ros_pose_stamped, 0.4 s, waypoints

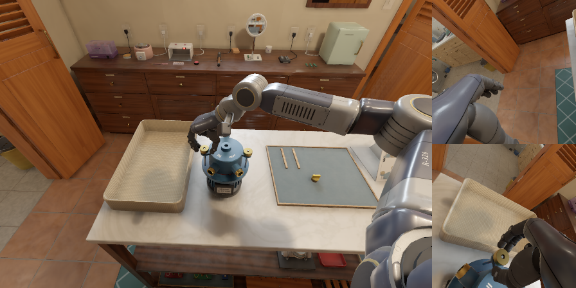R 519 -60 206, 0 0 -100, 53 85 0, 32, tips 15 24 124, 24 70 126, 7 70 126, -10 40 66, -21 39 60. L 378 441 308, 0 0 -100, -94 -35 -1, 96, tips 15 12 123, 21 -106 124, 4 -106 125, -13 -107 122, -28 -104 102. Base. Head -12 45. Camera 100 -4 641, 70 -15 -70, -21 -98 1
right_pose: {position: {x: 0.5187, y: -0.0596, z: 0.2061}, orientation: {x: -0.278, y: -0.961, z: 0.002, w: 0.001}}
right_gripper: {position: 0.0315}
right_thumb: {thumb_x: 0.0149, thumb_y: 0.0236, thumb_z: 0.1243}
right_index: {index_x: 0.0235, index_y: 0.0699, index_z: 0.1256}
right_middle: {middle_x: 0.0066, middle_y: 0.0704, middle_z: 0.1257}
right_ring: {ring_x: -0.0099, ring_y: 0.0402, ring_z: 0.0660}
right_little: {little_x: -0.0215, little_y: 0.0389, little_z: 0.0595}
left_pose: {position: {x: 0.3779, y: 0.4407, z: 0.3082}, orientation: {x: -0.821, y: 0.571, z: -0.001, w: 0.003}}
left_gripper: {position: 0.0960}
left_thumb: {thumb_x: 0.0150, thumb_y: 0.0120, thumb_z: 0.1231}
left_index: {index_x: 0.0211, index_y: -0.1057, index_z: 0.1242}
left_middle: {middle_x: 0.0040, middle_y: -0.1062, middle_z: 0.1253}
left_ring: {ring_x: -0.0125, ring_y: -0.1069, ring_z: 0.1215}
left_little: {little_x: -0.0281, little_y: -0.1044, little_z: 0.1022}
base: {forward: 0.0000, left: 0.0000, turn_left: 0.000}
head: {pan: -0.207, tilt: 0.787}

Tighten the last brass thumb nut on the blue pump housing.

right_pose: {position: {x: 0.5190, y: -0.0595, z: 0.2059}, orientation: {x: 0.096, y: -0.995, z: 0.002, w: 0.001}}
right_gripper: {position: 0.0318}
right_thumb: {thumb_x: 0.0150, thumb_y: 0.0238, thumb_z: 0.1243}
right_index: {index_x: 0.0235, index_y: 0.0701, index_z: 0.1257}
right_middle: {middle_x: 0.0066, middle_y: 0.0703, middle_z: 0.1258}
right_ring: {ring_x: -0.0099, ring_y: 0.0402, ring_z: 0.0661}
right_little: {little_x: -0.0209, little_y: 0.0389, little_z: 0.0591}
left_pose: {position: {x: 0.3775, y: 0.4411, z: 0.3079}, orientation: {x: -0.821, y: 0.572, z: 0.002, w: 0.000}}
base: {forward: 0.0002, left: -0.0002, turn_left: 0.000}
